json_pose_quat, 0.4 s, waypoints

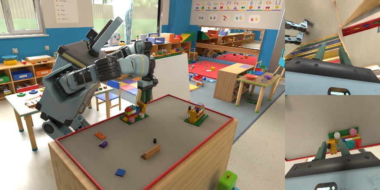R 484 -118 136, 1 0 -100, -62 -78 -1, 38. L 420 373 165, 0 -1 -100, 93 38 0, 42. Base. Camera 595 -1167 598, -12 92 -38, 99 14 2
{"right": {"position": [0.484, -0.118, 0.136], "rotation": [0.002, -0.945, 0.328, -0.003], "gripper": 0.038}, "left": {"position": [0.420, 0.373, 0.165], "rotation": [0.003, 0.558, 0.830, -0.001], "gripper": 0.042}, "base": [0.000, 0.000, 0.000]}

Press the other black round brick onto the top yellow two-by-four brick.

{"right": {"position": [0.525, -0.257, 0.116]}, "left": {"position": [0.421, 0.372, 0.165]}}
